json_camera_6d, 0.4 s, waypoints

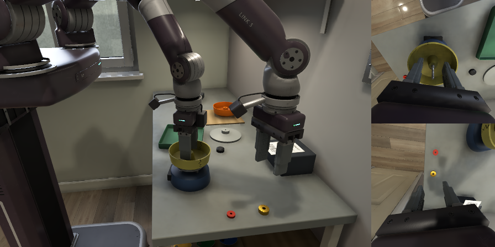R 184 83 520, 2 91 41, -41 -36 84, 47. L 9 71 659, 2 91 41, 32 -40 86, 49. Base. Camera 437, -2 -91 -41
{"right": {"position": [0.184, 0.083, 0.520], "rotation": [-0.914, 0.180, -0.364, -0.405, -0.364, 0.839], "gripper": 0.047}, "left": {"position": [0.009, 0.071, 0.659], "rotation": [-0.946, -0.112, 0.303, 0.322, -0.398, 0.859], "gripper": 0.049}, "base": [0.000, 0.000, 0.000]}

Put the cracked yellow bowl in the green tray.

{"right": {"position": [0.184, 0.083, 0.521], "rotation": [-0.915, 0.182, -0.359, -0.402, -0.367, 0.839], "gripper": 0.047}, "left": {"position": [0.010, 0.077, 0.661], "rotation": [-0.941, -0.114, 0.318, 0.337, -0.396, 0.854], "gripper": 0.049}, "base": [0.000, 0.000, 0.000]}
